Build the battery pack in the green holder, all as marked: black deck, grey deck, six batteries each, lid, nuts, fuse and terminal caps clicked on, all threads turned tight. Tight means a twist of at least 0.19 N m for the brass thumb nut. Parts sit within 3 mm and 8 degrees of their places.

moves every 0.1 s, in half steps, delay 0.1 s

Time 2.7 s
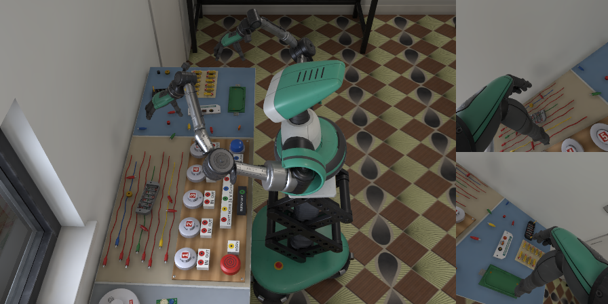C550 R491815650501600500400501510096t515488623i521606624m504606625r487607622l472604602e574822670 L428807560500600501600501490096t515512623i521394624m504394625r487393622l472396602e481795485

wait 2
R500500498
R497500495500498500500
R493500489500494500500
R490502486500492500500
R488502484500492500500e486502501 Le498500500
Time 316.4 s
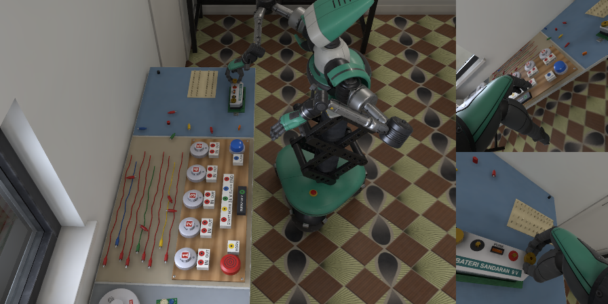C550 R496874682500600500404500528020t516530624i524563624m507565625r489543556l478541551e536812758 L548829549499600500600501495096t515512623i521394624m504394625r487393622l472396602e647817537

R501498506500388500500t499499500i500502500m500502500
R501498504499390502500t499497500i500503500m500504500e573512556
R500496502499398502500
R500496500499404502500m500502500
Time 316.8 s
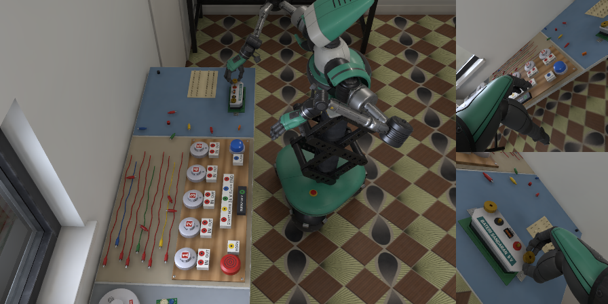C550 R496874683501600501409501459025t516528624i524567625m507568625r489543556l478541551e550816771 L548828549499600500600501495096t515512623i521394624m504394625r487393622l472396602e647817537

R498498500498408500500t500499500
R499498502498410500500
R498498500498410500500t500499500r500498504l501498502
R498498500498408500500i500501500r500499504l501497503
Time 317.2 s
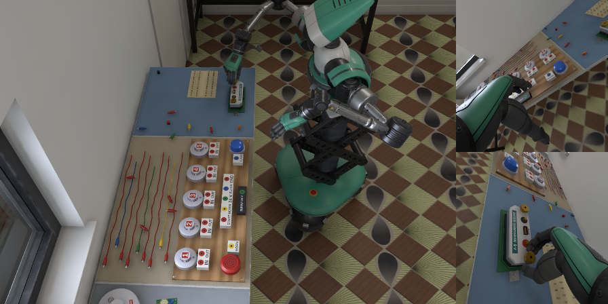C550 R497874683501600501453502412028t516526624i524568625m507570625r489543556l478541551e553817773 L548829549499600500600501495096t515512623i521394624m504394625r487393622l472396602e647817537

R498498500498398500500
R500500500500386500500t499499500r500500503l500500504
R500500498500378500500r500500503
R500500498500376498500r500500502
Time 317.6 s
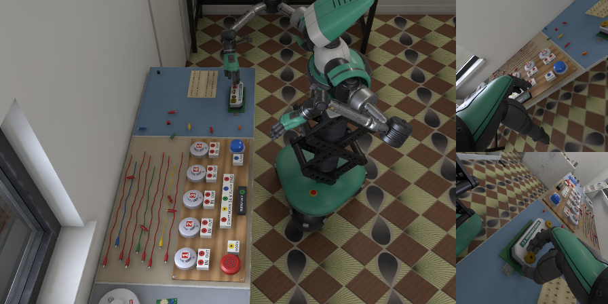C550 R496874683501600501524501403029t516525624i524569625m507570625r490542560l479539555e543817766 L548829549499600499600501495096t515512623i521394624m504394625r487393622l472396602e647817537

R500500498501376498500r500500502l501500502e426500409
R500500498502376500500r500500502e436488406
R498500500502376501500l500500502
R498500500502384501500l500500502e460486419
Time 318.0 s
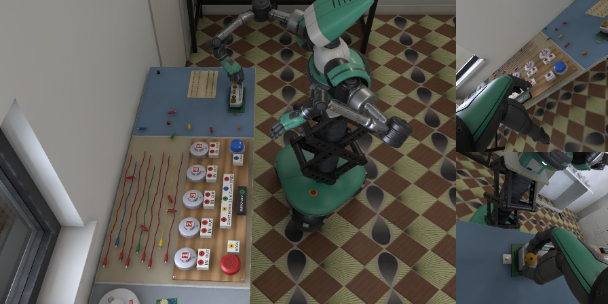C550 R496874683501600501591499458030t515525624i524569625m507570625r490541564l479539558e528818748 L548829549499600499600501495096t515512623i521394624m504394625r487393622l472396602e647817537

R500498500504424501500r500499501
hold
Rr500499501
hold
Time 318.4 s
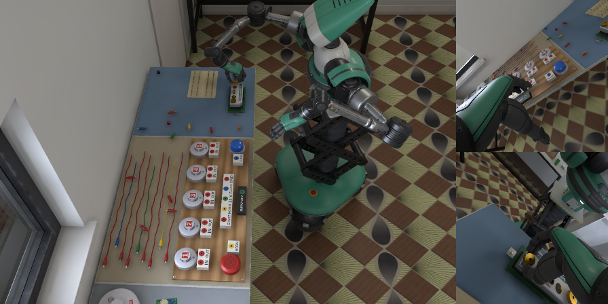C550 R496874683501600502599499512030t515525624i524569625m507570625r490541565l478539560e523816738 L548829549499600500600501495096t515512623i521394624m504394625r487393622l472396602e647817537

R498500500500500500500
hold
R500500500t500505500i500496500m499494500
R500500500500502500500t500510500i500490500m499489500
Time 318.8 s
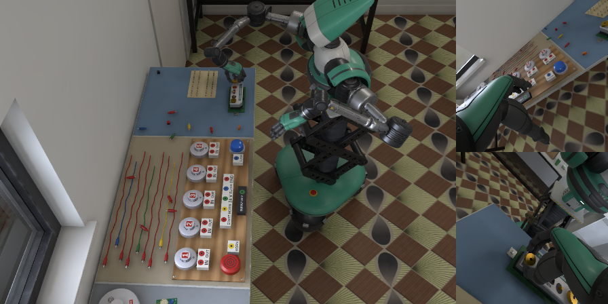C550 R496874683500600502599499512030t515525624i524569625m507570625r490540565l478539560e523816737 L548829549499600500600501495096t515512623i521394624m504394625r487393622l472396602e647817537

Rt500511500i500490500m500489500
R500500502500504500500t500501499i499502500m500501499
R500502502500514502500t501507497i499503499m500498497r500500499l501500498
R500502502500530502500t501514495i499500498m499495496r500500497
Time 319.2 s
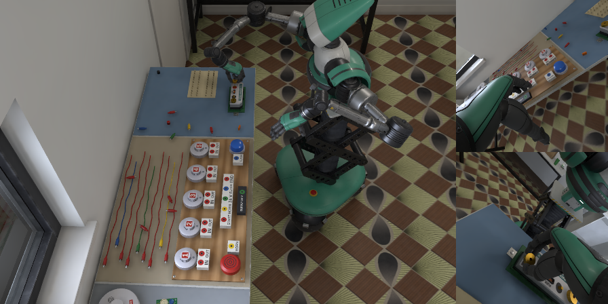C550 R496874683501600502599499511020t515528625i524562625m507564627r490540565l478539560e523816738 L548829549499600500600501495096t515512623i521394624m504394625r487393622l472396602e647817537

R500500502500550500500t502515495i499495498m500493497l501500497
R500498502500572500500t502514496i499494499m500492497r500500497
R502498501500584500500m500491497r500500497l501500497e533500560
R502498501498590500500
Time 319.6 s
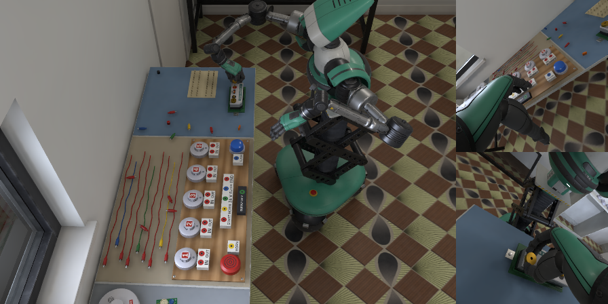C550 R496874683500600503597500477019t515531623i523563624m506565625r490540563l479539557e526817744 L548829549499600500600501495096t515512623i521394624m504394625r487393622l472396602e647817537

R502500501498590500500r500500497l500501498
R502500501498590500500r500501497l500500498e549500566
R500500502500590502500
R500500500499590502500r500501498l500501498
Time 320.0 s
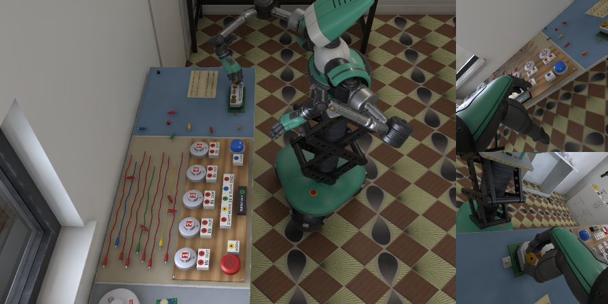C550 R496874683501600502564501423018t515531623i523563625m506565625r490540559l479540554e534817757 L548829549499600500600501495096t515512623i521394624m504394625r487393622l472396602e647817537

R500500500498570500500
R500498500498536500500
R500500500r500501499l500501499
R500500500500502500500t501510497i500496499m499492497
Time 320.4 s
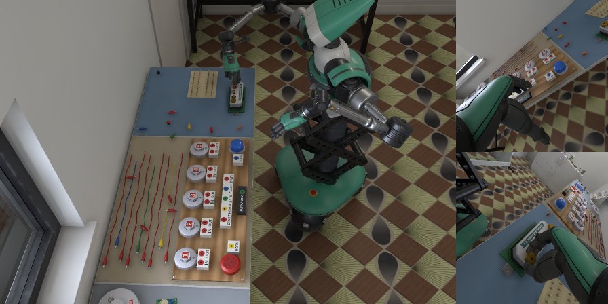C550 R497874683502600501522501402018t515531623i523563625m506565625r490541557l478541552e543818766 L548828549499600500600501495096t515512623i521394624m504394625r487393622l472396602e647817537

Rt501508498i500498499m500493498r500501499l500501499
Rr500501499
R500500502500512500500t501514496i499495499m500490497
R498500500500534502500t502519494i498492498m499488495
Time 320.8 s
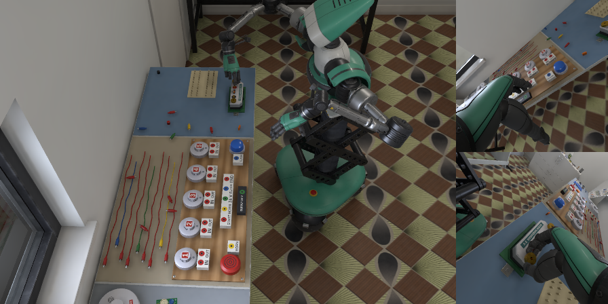C550 R497874683502600501521501402019t515531624i524563624m507565625r490542556l478542551e543818766 L548829549499600500600501495096t515512623i521394624m504394625r487393622l472396602e647817537

R498498500500552502500t502520494e530492524
R500498500500558500500t502522492i498490496m499486494
R498500500498558500500t502525491i499488496m499484494
R498500500498558500500t501523491m500485494
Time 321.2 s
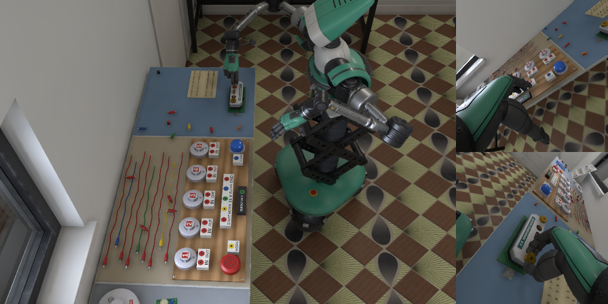C550 R497874682501600501489501401017t516532624i523563625m506565625r490543556l478542551e548817770 L548828549499600500600501495096t515512623i521394624m504394625r487393622l472396602e647817537

R498498500500546502500t501521492i499490497m500486494
R500500500500524500500t501520493i498491497m500487495
hold
R499500502t502522492m499486494
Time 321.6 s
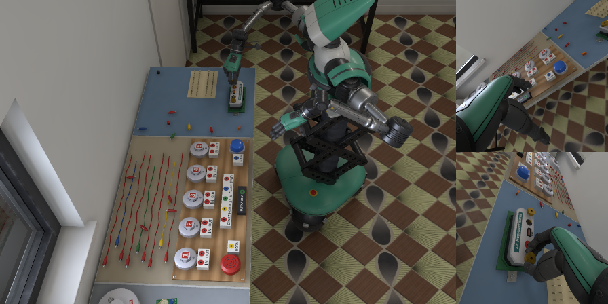C550 R497874682501600500459501409017t515531624i524562624m506565625r490543556l478542551e552817773 L548829549499600500600501495096t515512623i521394624m504394625r487393622l472396602e647817537

Rt503525490i498489496m500484493
R499500502500512500500t504530487i497487495m500482492
R499500502500534500500
R499500502500552500500
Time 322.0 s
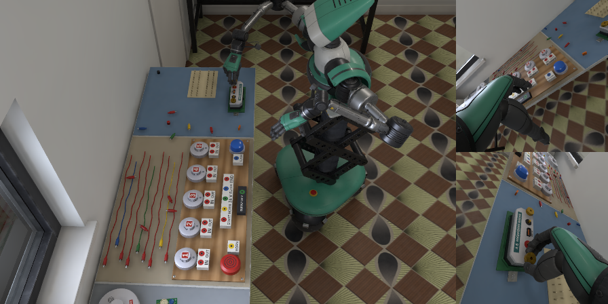C550 R496874682501600500456501410017t515532624i524562624m506565625r490543556l478542551e553817773 L548829549499600500600501495096t515512623i521394624m504394625r487393622l472396602e647817537

R499500502502558500500t504529488
R499500502502558500500
R499500502500558500500e490494494
R499500502500546502500
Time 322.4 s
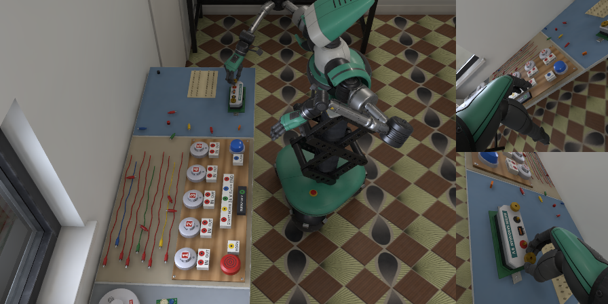C550 R496874682501600500426501433017t514532624i524563624m507565625r490543556l478542551e553817773 L548829549499600500600501495096t515512623i521394624m504394625r487393622l472396602e647817537

R499500504500526502500
R499500504
hold
hold
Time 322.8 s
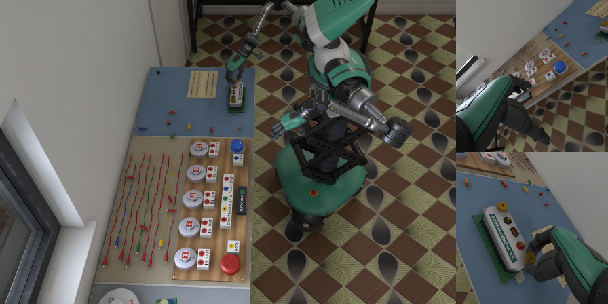C550 R496874682500600500413500450017t513532624i524562624m507565625r490543556l478542551e552816773 L548829549499600500600501495096t515512623i521394624m504394625r487393622l472396602e647817537

R499500504501518498500
R499500504501536498500
R499500504500546500500t507529488i498486495
R499500504500548500500e473488480
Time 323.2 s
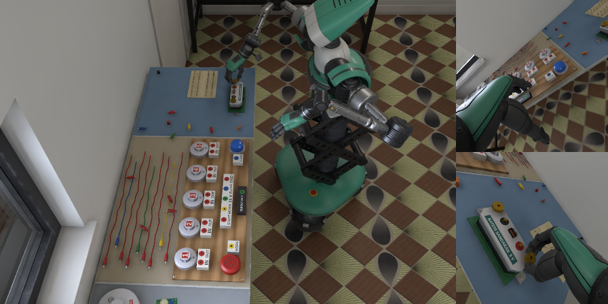C550 R496874682501600500408501461017t513532624i524562624m507565625r490543556l478542551e550816771 L548829549499600500600501495096t515512623i521394624m504394625r487393622l472396602e647817537

R499500504502548500500
R499498504502544500500
R499500504502528500500t509529488
R499500504502512500500
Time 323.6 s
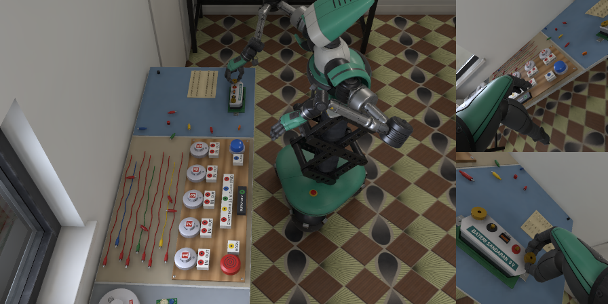C550 R496874682500600500400500492016t512532623i525562624m507565625r490543556l478542551e544814767 L548829549499600500600501495096t515512623i521394624m504394625r487393622l472396602e647817537

hold
hold
R499500504500520498500t511529487m498481491
R501500504500536498500
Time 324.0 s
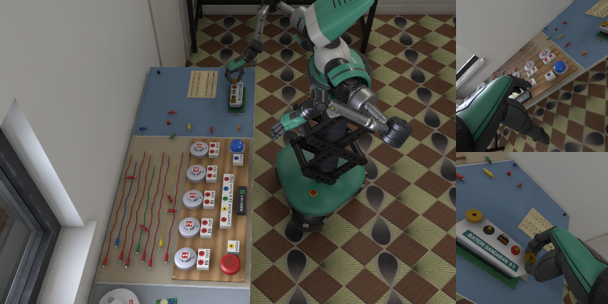C550 R496874682500600500400500497016t512532624i525562624m507565625r490543556l478542551e543814765 L548829549499600500600501495096t515512623i521394624m504394625r487393622l472396602e647817537

R501500504502530500500
hold
hold
Rt511530487i496486495m500483492
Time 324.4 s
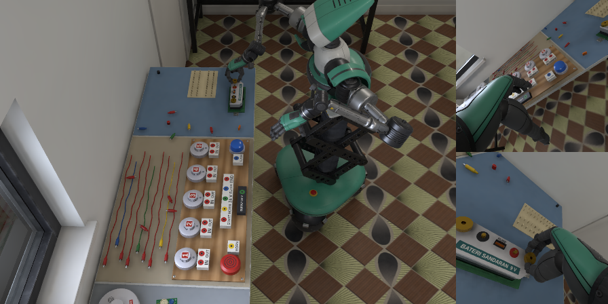C550 R496874682499600500401499514016t513532623i525562624m505564625r490543556l478542551e539813762 L548829549499600500600501495096t515512623i521394624m504394625r487393622l472396602e647817537

R500500502500500500500
hold
hold
hold
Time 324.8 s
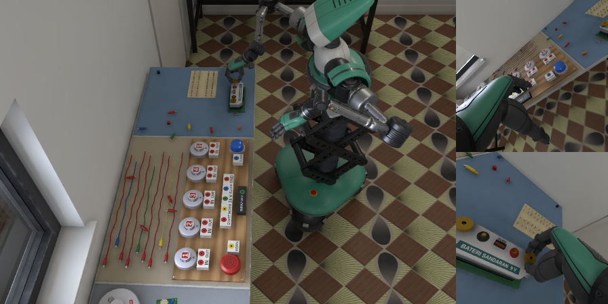C550 R496874682499600499401499513016t513532624i524562624m505564625r490543556l478542551e539814762 L548829549499600500600501495096t515512623i521394624m504394625r487393622l472396602e647817537

R500500500500500500500t512530487i497485494
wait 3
Rt512529488
R500500502t506514496i499493498m500492497
R499498504501504498500t500499500i500501500m500499500
R499498506m500501500
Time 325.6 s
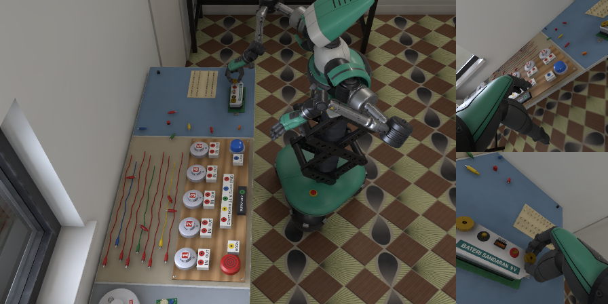C550 R496874682499600499401499512017t513531624i524562624m505564625r490543556l478542551e540814762 L548829549499600500600501495096t515512623i521394624m504394625r487393622l472396602e647817537

Rt500499500i499502500m500502500
Rt501499500i500502500m500503500
Rt500498500i500503500m500504500
Rt500497500i500503500m500502500
